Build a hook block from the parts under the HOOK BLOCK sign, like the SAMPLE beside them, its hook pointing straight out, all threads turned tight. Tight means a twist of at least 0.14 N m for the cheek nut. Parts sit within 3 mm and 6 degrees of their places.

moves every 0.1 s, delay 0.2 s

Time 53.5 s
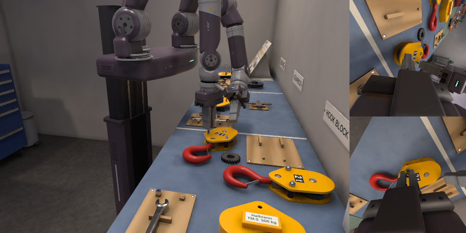C519 R527584457500600499572501569012e516457460 L551584469475564427451427452000e547481527

R499506500 L497508496e506505490
R499506500 L498507498
R499505500 L498505500
R499502501
hold
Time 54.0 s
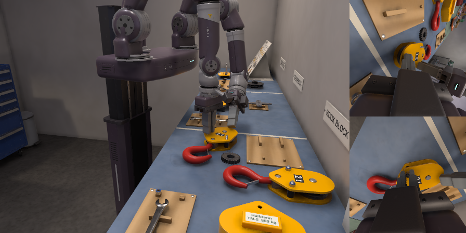C519 R527588457500600499572501569012e515462461 L550588467475564427451427452000e548485523

hold
R499501501500522500500
R499501501500545500500 L498502500e505500495
R499501501501553499500
R499501501501554499500
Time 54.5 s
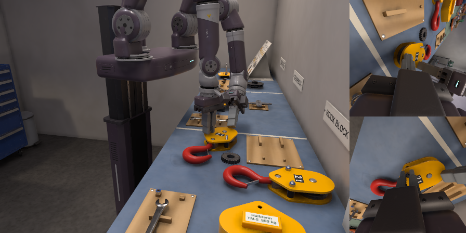C519 R527588457500600498586501551012e514463461 L549588467475564427451427452000e549485523

R499501501500554499500
R499501501500554499500
R499501501501554498500
R499501501501554498500
R500501501501554499500
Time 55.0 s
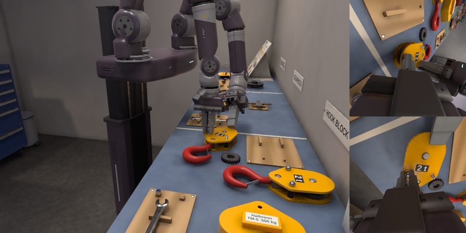C519 R527588457500600498589499455012e510464462 L549588467475564427451427453000e550485522

R500500501501553499500
R500500500500554499500
R500500500500555498500
R500500500501554498500
R500500500501554498500
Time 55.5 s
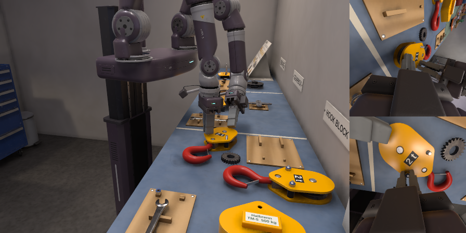C519 R527589457499600498510498401012e508465463 L549588467475564427451427453000e550485522

R500500500500553499500
R500500500500553499500
R500500500501553499500
R500500500501554498500
R500500500500554498500
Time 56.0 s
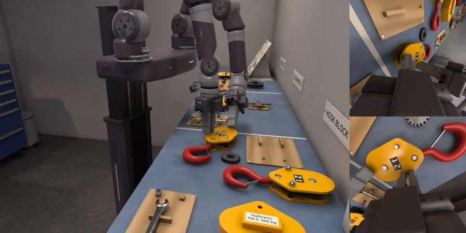C519 R527589457500600499421499439012e506465463 L549588467475564427451427453000e550485522

R499500500500554499500
R499500500500553499500
R499500500500553498500
R499500500500554498500e503498499
R499500500500553498500
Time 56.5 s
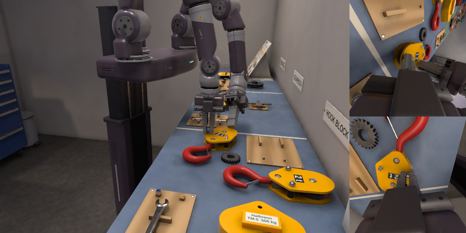C519 R527589457499600499406500534012e505465463 L549588467475564427451427453000e550485522

R499500500501553499500
R499500500501550499500
R499500500500531499500
R499500500500511499500
hold
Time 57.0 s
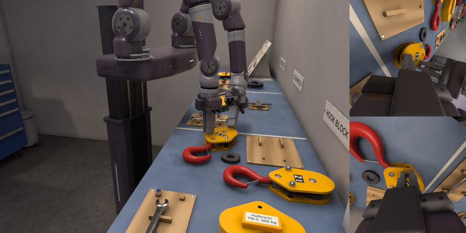C519 R527589457500600499472501596012e506465463 L549588467475564427451427453000e550484522

hold
R499500500499500500510
R499500500499500500508
hold
R499499500
